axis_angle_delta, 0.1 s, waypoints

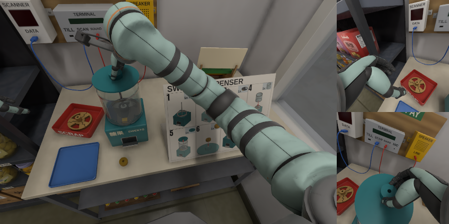R 549 -12 303, 16 39 -91, 94 -35 1, 32, tips 12 16 104, 18 61 105, 3 60 105. L 500 240 279, 40 -41 -82, -70 -71 1, 46, tips 13 -10 105, 18 -68 105, 3 -69 105. Base. Head -19 42. Camera 136 -26 569, 61 -24 -75, -32 -95 4

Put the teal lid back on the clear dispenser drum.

right position: 0.0 0.0 -0.2; gripper: 1.7; thumb: 0.2 1.9 -0.5; index: 0.0 -1.2 -0.3; middle: 0.0 -0.6 -0.2
left position: 0.0 -0.1 0.0; rotation: 0.86 -0.02 0.51 0.2; gripper: 4.6; thumb: 0.0 0.0 0.0; index: 0.0 0.0 0.0; middle: 0.0 0.0 0.0
base: 0.0 0.0 0.0
head: 0.2 0.0
